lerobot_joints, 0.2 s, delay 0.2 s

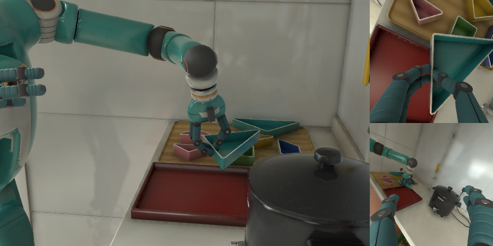R joints 23 45 10 125 98 -54 39, 443 -161 338, 48 88 -7, 81 -41 42, 126, tips 0 -75 146, 12 74 147, -12 74 147. L joints 65 58 -51 93 -115 106 90, 488 335 99, -2 31 -95, 68 70 22, 0, tips 0 8 145, 12 -7 146, -12 -8 146. Torso joints 479. Base. Camera 1003 -600 521, -51 80 -32, 84 54 1
{"right_j1.pos": 23.2, "right_j2.pos": 44.8, "right_j3.pos": 10.3, "right_j4.pos": 125.3, "right_j5.pos": 98.1, "right_j6.pos": -54.2, "right_j7.pos": 38.6, "right_grip.pos": 100, "right_thumb_x.pos": 0.0, "right_thumb_y.pos": -74.9, "right_thumb_z.pos": 145.6, "right_index_x.pos": 11.5, "right_index_y.pos": 73.6, "right_index_z.pos": 146.7, "right_middle_x.pos": -11.5, "right_middle_y.pos": 73.6, "right_middle_z.pos": 146.7, "left_j1.pos": 64.8, "left_j2.pos": 58.3, "left_j3.pos": -51.5, "left_j4.pos": 93.5, "left_j5.pos": -114.9, "left_j6.pos": 106.5, "left_j7.pos": 90.4, "left_grip.pos": 0, "left_thumb_x.pos": 0.0, "left_thumb_y.pos": 8.5, "left_thumb_z.pos": 145.2, "left_index_x.pos": 11.5, "left_index_y.pos": -7.0, "left_index_z.pos": 146.3, "left_middle_x.pos": -11.5, "left_middle_y.pos": -7.5, "left_middle_z.pos": 146.5, "t1.pos": 479.1, "forward.pos": 0.0, "left.pos": 0.0, "turn_left.pos": 0.0}

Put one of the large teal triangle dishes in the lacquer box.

{"right_j1.pos": 23.4, "right_j2.pos": 44.9, "right_j3.pos": 10.4, "right_j4.pos": 125.5, "right_j5.pos": 98.1, "right_j6.pos": -54.2, "right_j7.pos": 38.7, "right_grip.pos": 100, "right_thumb_x.pos": 0.0, "right_thumb_y.pos": -74.9, "right_thumb_z.pos": 145.6, "right_index_x.pos": 11.5, "right_index_y.pos": 73.6, "right_index_z.pos": 146.8, "right_middle_x.pos": -11.5, "right_middle_y.pos": 73.6, "right_middle_z.pos": 146.8, "left_j1.pos": 78.7, "left_j2.pos": 45.4, "left_j3.pos": -63.9, "left_j4.pos": 72.0, "left_j5.pos": -108.3, "left_j6.pos": 104.3, "left_j7.pos": 105.1, "left_grip.pos": 0, "left_thumb_x.pos": 0.0, "left_thumb_y.pos": -20.3, "left_thumb_z.pos": 126.2, "left_index_x.pos": 11.5, "left_index_y.pos": 15.7, "left_index_z.pos": 133.6, "left_middle_x.pos": -11.5, "left_middle_y.pos": 17.1, "left_middle_z.pos": 133.1, "t1.pos": 478.4, "forward.pos": 0.1, "left.pos": 0.0, "turn_left.pos": 0.0}
